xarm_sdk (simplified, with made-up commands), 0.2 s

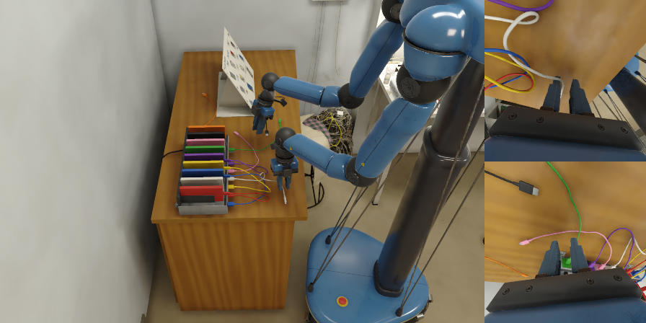R 524 -276 843, 19 17 -97, -65 76 0, 22. L 384 -15 787, -3 10 -99, -93 -35 -1, 20. Base. Camera 342 1067 1915, 13 -72 -68, -99 -17 -1
right.set_servo_cartesian([523.9, -275.7, 843.2, 179.9, 14.8, -139.7])
right.set_gripper_position(197)
left.set_servo_cartesian([384.3, -14.7, 787.5, -179.7, 5.8, -69.2])
left.set_gripper_position(183)
base.move(0.0, 0.0, 0.0)

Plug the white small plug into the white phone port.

right.set_servo_cartesian([523.7, -275.6, 843.3, 179.9, 14.8, -139.7])
left.set_servo_cartesian([381.5, -7.7, 819.3, -179.7, 5.8, -69.2])
base.move(0.1, 0.0, 0.0)
